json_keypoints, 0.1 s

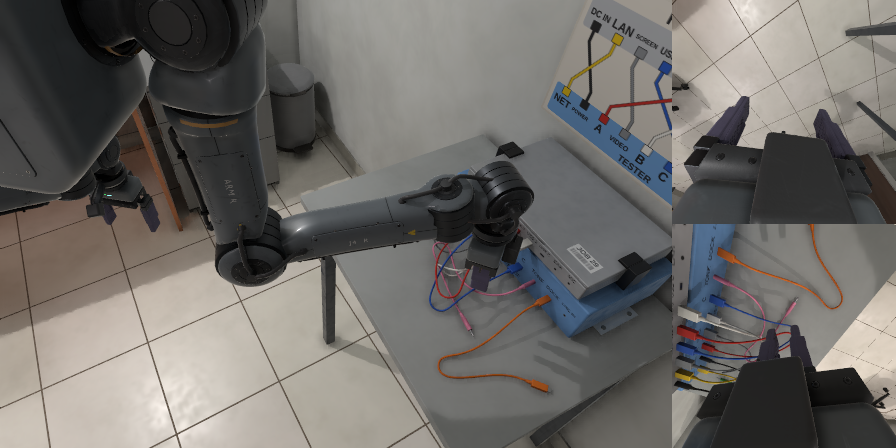R 147 -613 924, -2 -12 -99, -96 29 -2, 20. L 220 119 820, 0 0 -100, 0 -100 0, 94. Base. Camera -342 -443 1604, 63 12 -77, 19 -98 1
{"right": {"points": [148.5, -599.4, 1042.9, 165.7, -619.2, 924.1, 127.5, -607.7, 923.4]}, "left": {"points": [220.2, 119.4, 940.3, 220.2, 62.4, 820.3, 220.2, 176.4, 820.3]}, "base": [0.0, 0.0, 0.000]}

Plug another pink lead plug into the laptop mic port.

{"right": {"points": [147.7, -586.8, 1042.7, 162.6, -605.6, 923.5, 125.9, -590.0, 923.1]}, "left": {"points": [220.2, 119.6, 940.4, 220.2, 62.6, 820.4, 220.3, 176.6, 820.3]}}
